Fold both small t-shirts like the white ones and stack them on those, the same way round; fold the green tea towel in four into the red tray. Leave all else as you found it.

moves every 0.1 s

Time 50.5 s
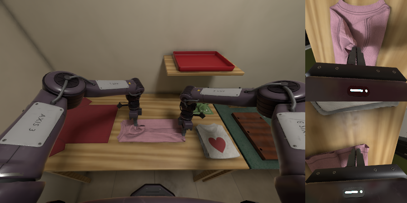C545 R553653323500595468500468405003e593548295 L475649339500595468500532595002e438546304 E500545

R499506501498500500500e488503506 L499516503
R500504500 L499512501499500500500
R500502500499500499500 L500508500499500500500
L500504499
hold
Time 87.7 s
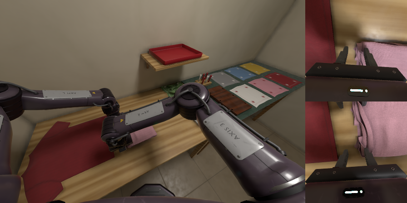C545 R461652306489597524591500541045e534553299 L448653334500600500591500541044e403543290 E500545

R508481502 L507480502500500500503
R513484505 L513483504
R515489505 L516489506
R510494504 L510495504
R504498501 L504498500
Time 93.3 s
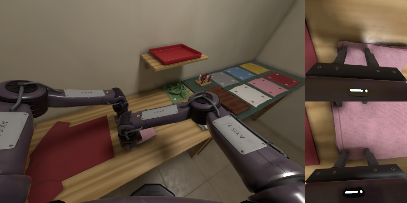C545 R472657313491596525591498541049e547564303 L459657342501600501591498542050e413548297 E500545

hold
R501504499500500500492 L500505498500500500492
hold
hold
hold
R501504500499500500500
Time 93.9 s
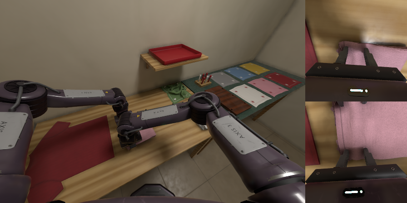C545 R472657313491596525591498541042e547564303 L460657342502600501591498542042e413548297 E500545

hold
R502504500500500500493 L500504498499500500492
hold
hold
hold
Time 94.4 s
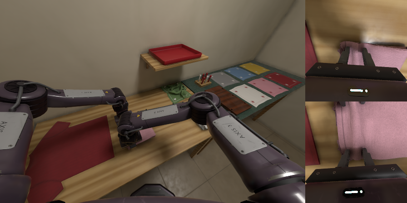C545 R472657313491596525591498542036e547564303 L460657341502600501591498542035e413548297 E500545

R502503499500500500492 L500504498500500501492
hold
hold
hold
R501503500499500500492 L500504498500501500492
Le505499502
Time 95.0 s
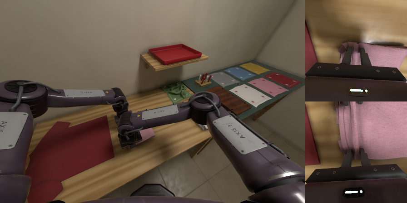C545 R472657313490596524591499542021e547564303 L460657341502600501591498541022e413548297 E500545

R502503500
hold
R502503500500500499490 L500504498499500500490
R502503500500500499490 L500504498499500500490
R502503500500501500494 L500505498500500500493
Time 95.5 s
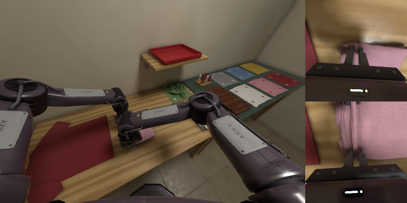C545 R472657313491597524591498542013e547564303 L460657341502600501591498541014e414547297 E500545

R502503500500501500494 L500504498500500500493
hold
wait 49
R502503500500500500512 L500504498499500500511
hold
hold
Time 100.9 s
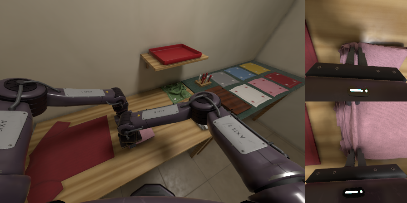C545 R472656313490596524591499541008e547564303 L460657341502600501591498541009e413547297 E500545

R503503500500500499500
hold
R501503499
R501503499500500500511 L500504498500500501511
hold
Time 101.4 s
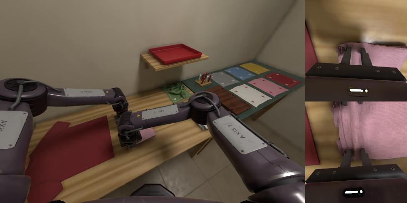C545 R472657313490596525591499541030e547564303 L460657341502600501591498541029e414547297 E500545

hold
R501502499
R501502499500500500510 L500503498500500500511
hold
hold
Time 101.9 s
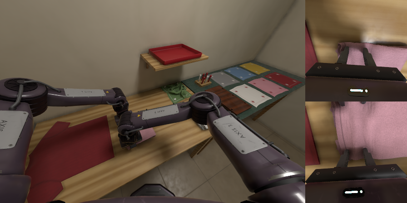C545 R472657313490596525591499541039e547564303 L460657341501600501591498541039e414546297 E500545

hold
R501502499500500499511 L500503498499499500511
hold
L500503498500500500500
hold
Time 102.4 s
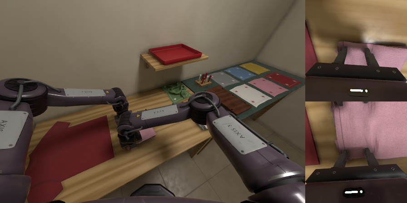C545 R472657312491596525591498542050e547564302 L460657341502600501591498541049e414547297 E500545

R501499500 L500500497
R501494500 L500495497
R501489499500500500503 L499490498500500500503
R499485498 L498486498
R496486496501500499506 L496486496500500499506
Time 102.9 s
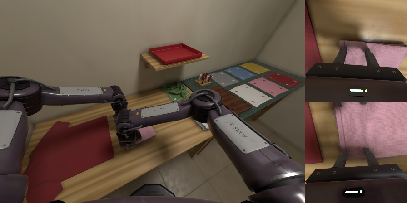C545 R472652312491597525591498542050e547561302 L459652340502600501591498541056e412544295 E500545

R491491494502500497500 L492490494501500496500
R491495495502500496500 L491495494502500495500
hold
hold
hold
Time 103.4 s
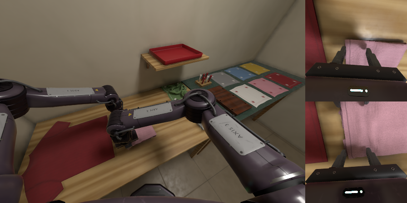C545 R469650311495596526591493542056e542560301 L456651339507600503591493541056e406543292 E500545

hold
hold
hold
R500500498
hold
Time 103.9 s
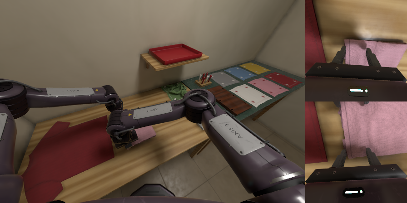C545 R469650311495596526591493542056e541560301 L456651339507600503591493541056e406543292 E500545

R498502497501500498500 L498502497501500499500
R491506494502500496500 L491506494502500496500
R489510494502500496500 L488510493502500496500
R494512496 L493513496
R500512499 L500512499
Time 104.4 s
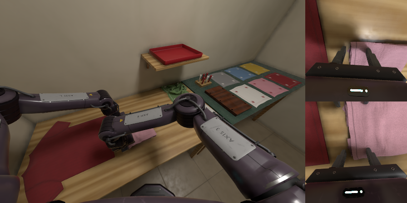C545 R466654309500596529590488541056e534562299 L453655337511599505590488541056e402546289 E500545

R503509501 L504508501
R503506500 L503506500
R501504498 L500504499
R500503498 L499504498
hold
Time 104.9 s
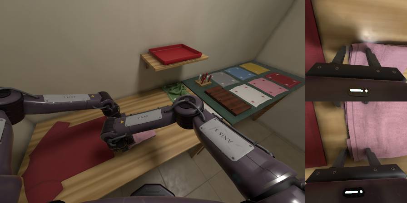C545 R466657310500596529590488541056e533564299 L453658338511599505590488541056e401548290 E500545

hold
R501503499500500500494 L501504499500500500492
R501503499500500499490 L501504499500500499490
R502503499 L502504499
R503503500500500499487 L503504500
L502503499501500499496
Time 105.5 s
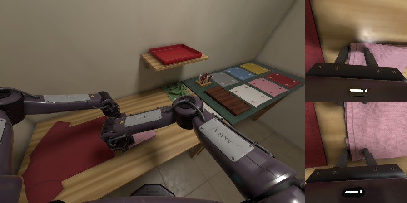C545 R466657310500596529590487541043e533564299 L454658339512599505590487541046e402548290 E500545

R505502501500500498495 L502503499501500499492
R505502501 L502503499
R503502500501501499497 L502503499500500500497
R504502501501501499500 L502503499500500499500
R504502501500500499497 L502503499500499499496
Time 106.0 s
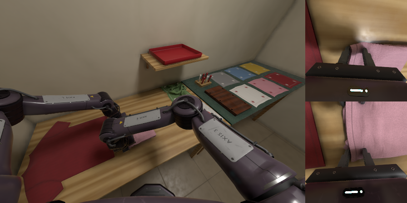C545 R467657310502595530590485541036e532564298 L454658339514599507590484540036e401548289 E500545

R504503501500500498500 L502503499500499499500
R504502500501500498496 L502503499500500499497
R504502501501500498500 L502503499501500499500
R504502501501500498497 L502503499501500499496
L503503500
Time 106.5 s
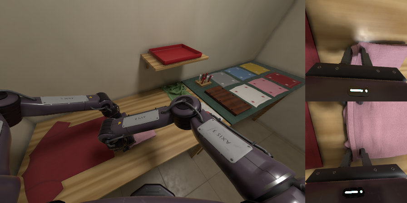C545 R468657311506595531589481541027e531563298 L456658339517598508589481541026e400549288 E500545

R504502500501500498496 L502503499500500499496
R505502501501500498500 L502503499501500498500
R503502500501500498500e498505498 L502503499501500498500
R503502500e501512498
Re503516498
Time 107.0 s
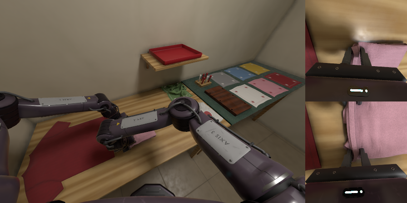C545 R469657311508594533589478540023e530565297 L456658340520597510589477540022e399549288 E500545

R503503500499500500496e504516498 L502503499500500500496
R503503500500500499500 L502503499500500499500
R503502500501500498496 L501503499500500499496
R503502500e495495499 L502503499500500499500
R503502501500500499492e498492501 L502503499500500500492
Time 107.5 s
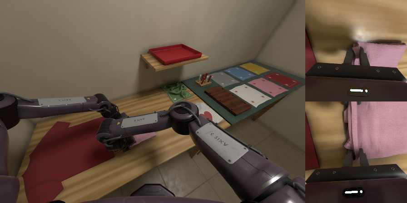C545 R469657311510594534588476540017e530568297 L457658340522597510588475540017e398550287 E500545

R504502501500500500492e498493501 L502503500500500500492
R504502500500500500495e500495501 L502503499499500501494
R503502500499500500495e499498500 L501503499499500501494
L500505498499499501495
hold
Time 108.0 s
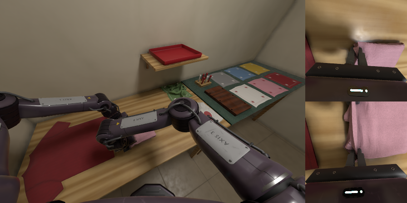C545 R470657311511594533588476540007e529565297 L458657340523597510588475540008e399550288 E500545

hold
L499504498
R502500500 L499501498
R502496500500501501500e501491502 L500498498
R502491500e501484503 L500493498499500502500
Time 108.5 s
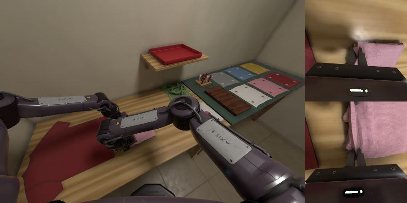C545 R470656311510594533589476540007e530563297 L458656340522597510588476540008e398549287 E500545

R501487500499500502500e503480504 L501488499
R502485499e504479504 L502485499499500502500
R504484500499500503500e508481505 L504484499499500503500
R505484500499500503500e511482505 L505484500499500503500e509489506
R506485501499500503500e509483504 L506484501499500503500e510490507
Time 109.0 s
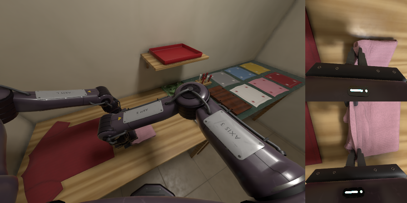C545 R472647312505595532590481540006e533553299 L459648340517598508589481541008e400544288 E500545

R506486501498500503500e511485504 L506485502499500503500
R506487501498500503500e512490504 L505487502499500503500
R506486501499500503500e513493504 L506486502498500503500
R507487502499500502500 L507486502498500503500
R507488503499500502500 L507487502499500503500
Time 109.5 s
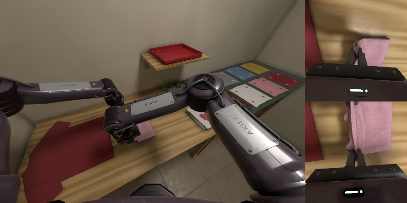C545 R475640313501596529590487541006e540546301 L462641342512599505590487541008e405540291 E500545

R507491501499500502500e511490502 L506491500499500503500
R505493500499500502500e509488501 L505493501
R504495500e505490500 L503495501500500501500
R502497500 L502497500
hold
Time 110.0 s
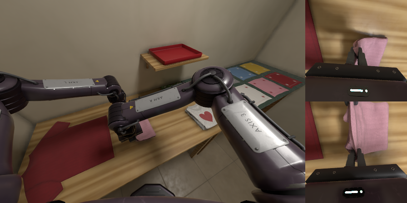C545 R476638314499596528591489541006e543541302 L463638342510599504590489541008e408538292 E500545

hold
R501500498500500501500
hold
hold
R501499499
hold
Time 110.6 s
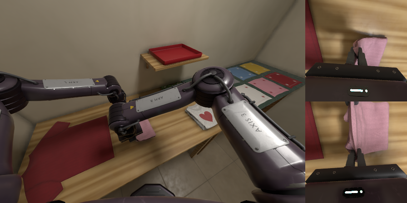C545 R476638314498596528591490541006e544541302 L464638342510599504590489541008e408538292 E500545

R503496500 L503495500500500501500
R506490501499500501500 L506490501
R510483503499500502500 L510482503499500502500
R513477504499500503500 L513476504498500503500
R515473505499500503500e524480499 L515474505498500504500
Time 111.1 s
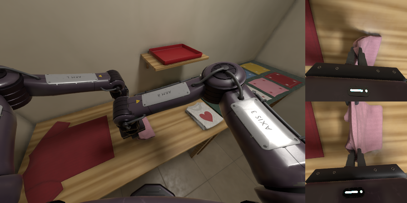C545 R479632315496596527591492541006e551538302 L467633344508600503591491541008e412535294 E500545

R516473506498500503500e522474496 L515473505499500504500
R515473505498499503500e523477495 L515473505499499503500
R516473505499497502500e526485496 L515473504499498502500
R518474504499496502500e528489495 L516474503499496502500e522483503
R520474503499496502500 L517473502499495502500e524479501
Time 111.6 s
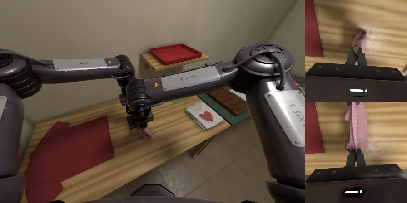C545 R487618318491597524590497544006e565527300 L474618347503600501590497544008e422527296 E500545

R521475502499495501500 L516475500499495502500e522482500
R520477501499495501500 L513477498499495502500e519483498
R519481500500493501500 L510481495499493501500e514485497
R519484499500490501500 L508484492500490500500e508488496
R519487497500487500500 L507486488500488500500e504489495
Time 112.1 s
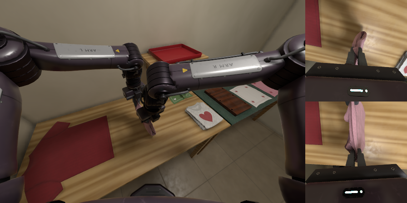C545 R499605320485596522583500556006e580522295 L481606346500600500583500556008e429517294 E500545

R520488495500487500500 L508487485500487500500e503491496
R521489493500487500500 L509489483500486500500e502492496
R521490492500486500500 L509490482500486500500e503491495
R519491491500486500500 L509491481500487500500e502492496
R518493491499487499500 L509493480500486500500
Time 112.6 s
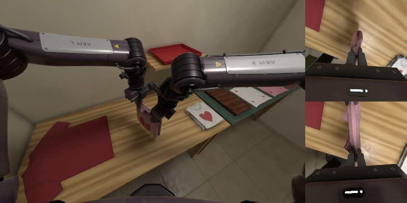C545 R510599316480596518566500575006e595521288 L486600337500600500566500575008e429512291 E500545

R517495491499487499500 L508495480500486500500e500497498
R515496492500487500500 L507496481499487500500e502494496
R514496491500487500500 L507496480499487500500e501494496
R514496491500486500500 L507496478500486500500e499498498
R513497491500486500500 L507496477500486500500e497500499
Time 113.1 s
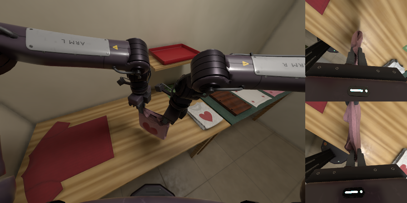C545 R519597312476597512544500590006e605522281 L491598326500600500545500589008e428509289 E500545

R512497491500487500500 L506497477500486500500e498498498
R511498491500487500500 L506498476500486500500e500494496
R510498490500486499500 L506498475500487500500e500494496
R510498489500486499500 L507499475500487500500e500498499
R510499488500487500500 L507499475500486500500e500501501
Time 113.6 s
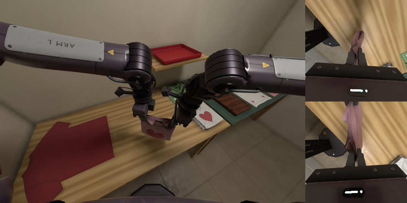C545 R524596308475597506522500597006e611523275 L494597315500600500523500597008e427507287 E500545

R509500488500487500500 L507499475499486500500e500503502
R509500488500487500500 L507499475499486500500e501503502
R508499488500487500500 L508500474500486500500e502502502
R508499487500486500500 L508500472500487500500e503501503
R507499488500487500500 L507500474500488500500e504501503
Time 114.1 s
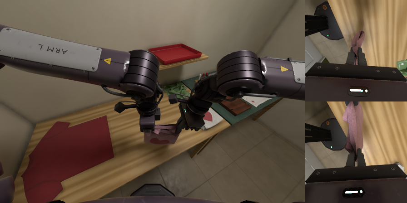C545 R530596301474596499494500600006e616525270 L499597300500600500495500600008e428507288 E500545

R505500489500489499500 L506500477500489500500
R504500491500492499500 L505500482500491500500
R502499493500494500500 L503499487500494499500
R501499496 L502499491499496499500
R500499498500499500500
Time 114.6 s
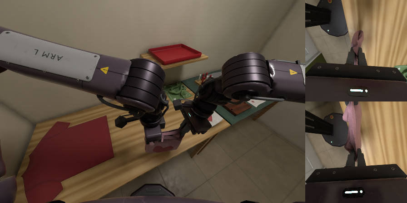C545 R532596298474597495481500598006e617525269 L502597291500600500481500598008e429508289 E500545

L499499499500499500500
hold
hold
hold
hold
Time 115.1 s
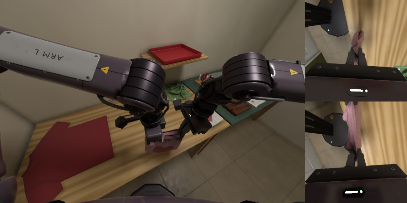C545 R533596297474597495481500598006e617525268 L502597291500600500480500598008e429508289 E500545

R497499499 L498500499
hold
L498499498
hold
L499499499
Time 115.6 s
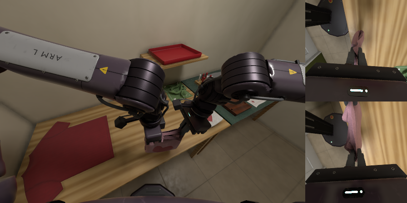C545 R532596298474597495481500598006e617525269 L501597291500600500480500598008e429508289 E500545

hold
B501496501
B503490503
B505483505
B507476506
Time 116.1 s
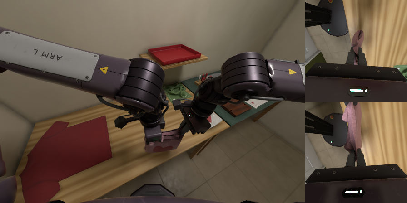C545 R532596298475597495481500598006e617525269 L502597292500600500480500598008e429508289 E500545

B509469508
B510463510
B512457511
B514453513
B515449514
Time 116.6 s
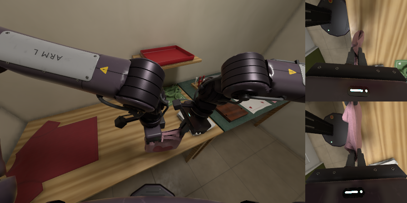C545 R532596298474597495481500598006e617525269 L502597291500600500480500598008e429508289 E500545

R500500499 B516445515
B517442515
B517440516
B518439516
B518439517
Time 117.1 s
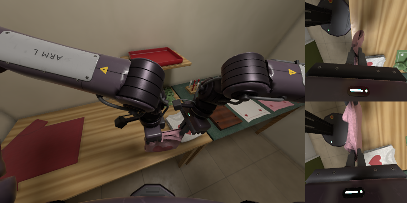C545 R532596298474597495481500598006e614525267 L501597291500600500480500598008e426508289 E500545

B518439516
B517441516
B517443516
B516445515
B515448514
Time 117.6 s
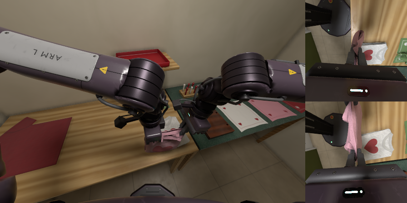C545 R532596297474596495481500598006e614525268 L501597291500600500480500598008e426508288 E500545

B514453512
B512458511
B510463510
B509469509
B507476507
